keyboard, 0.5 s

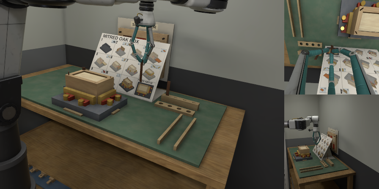R 20 233 952, 0 100 0, -58 0 81, 7, tips 0 -16 200, 6 3 200, -6 3 200. Base. Camera 456, 3 39 92, 100 -8 0

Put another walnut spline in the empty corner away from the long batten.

> a99 r32 s11 e14 x7
